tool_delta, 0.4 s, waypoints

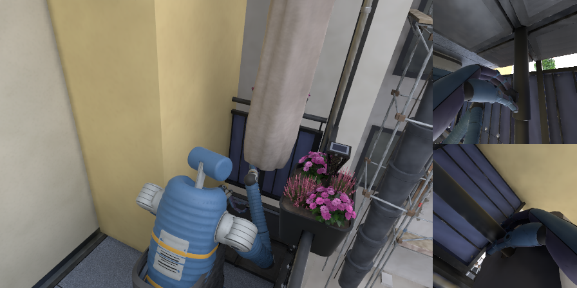R 403 1129 1606, 83 -3 56, -56 4 83, 42, tips 24 11 146, 26 67 143, 6 67 142, -10 68 137. L 328 1562 1641, 93 -17 -32, 7 -77 63, 36, tips 11 -17 144, 23 -67 141, 5 -67 142, -10 -67 138. Camera 1863, 3 52 85, 100 -6 0

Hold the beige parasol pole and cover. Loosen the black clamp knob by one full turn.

R534502499501504504485t493536498i495478492m499487495r499495499 L500495500501500499486t507458496i498515494m500508497r499499500
